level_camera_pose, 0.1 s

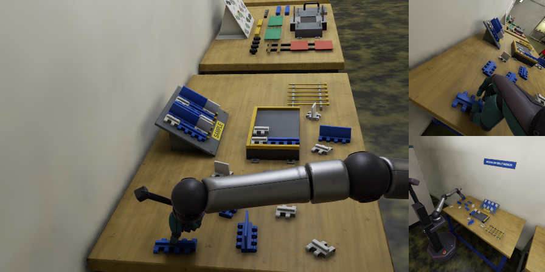R -129 735 918, -27 96 3, 11 0 99, 8, tips 17 31 107, 18 63 108, 7 44 74, -10 41 66, -21 39 60. Base. Camera 766, -3 45 89, 100 8 0
R468684480473596503511500599008t500500500i500500500m500500500r500500500l500500500 B500500500

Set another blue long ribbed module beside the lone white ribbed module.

R468688479473596503510500599008t500501499r500500499
